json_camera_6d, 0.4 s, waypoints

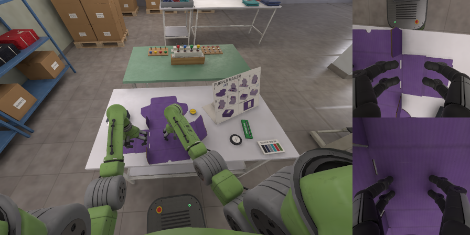R -16 124 849, -1 60 80, -99 11 -9, 75, tips 19 -46 147, 18 46 147, -18 46 146, -18 -46 147. L -221 152 741, 17 68 71, -98 21 3, 48, tips 18 32 131, 18 -32 131, -18 -32 130, -18 31 130. Base. Head -7 53. Camera 770, 0 -60 -80
{"right": {"position": [-0.016, 0.124, 0.849], "rotation": [0.137, 0.796, -0.590, -0.991, 0.106, -0.087], "gripper": 0.075, "thumb": [0.019, -0.046, 0.147], "index": [0.018, 0.046, 0.147], "middle": [-0.018, 0.046, 0.146], "ring": [-0.018, -0.046, 0.147]}, "left": {"position": [-0.221, 0.152, 0.741], "rotation": [0.123, 0.703, -0.700, -0.978, 0.205, 0.035], "gripper": 0.048, "thumb": [0.018, 0.032, 0.131], "index": [0.018, -0.032, 0.131], "middle": [-0.018, -0.032, 0.130], "ring": [-0.018, 0.031, 0.130]}, "base": [0.000, 0.000, 0.000], "head": [-0.123, 0.926]}

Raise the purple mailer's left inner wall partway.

{"right": {"position": [-0.017, 0.134, 0.858], "rotation": [0.127, 0.792, -0.597, -0.992, 0.103, -0.074], "gripper": 0.084, "thumb": [0.018, -0.046, 0.147], "index": [0.018, 0.054, 0.148], "middle": [-0.018, 0.045, 0.146], "ring": [-0.018, -0.039, 0.148]}, "left": {"position": [-0.302, 0.152, 0.796], "rotation": [0.123, 0.772, -0.624, -0.980, 0.195, 0.049], "gripper": 0.048, "thumb": [0.018, 0.032, 0.131], "index": [0.018, -0.032, 0.130], "middle": [-0.018, -0.032, 0.130], "ring": [-0.018, 0.031, 0.130]}, "base": [0.000, 0.000, 0.000], "head": [-0.123, 0.926]}
